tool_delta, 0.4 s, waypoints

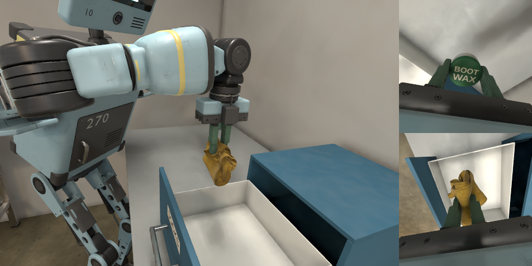R 57 216 450, -1 100 0, 93 1 38, 17. L 101 247 733, 0 100 1, 61 -1 79, 54. Base. Camera 500, 2 37 93, 100 -5 0

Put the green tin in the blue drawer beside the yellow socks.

R501500500500500501492 L501500500500500500490 B539467458
